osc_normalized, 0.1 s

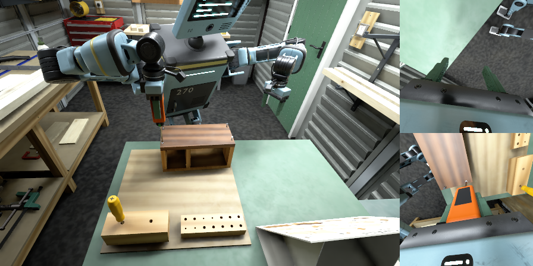R 386 -276 1103, 1 0 -100, 92 -39 1, 42. L 416 262 998, 0 0 -100, -100 -5 0, 80. Base. Camera 941 -423 1461, -68 39 -63, 47 88 4

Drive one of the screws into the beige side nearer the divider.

[0.000, 0.000, 0.000, 0.000, 0.000, 0.000, 0.42, 0.000, 0.000, 0.000, 0.000, 0.000, 0.000, -0.45, 0.000, 0.000, 0.000]
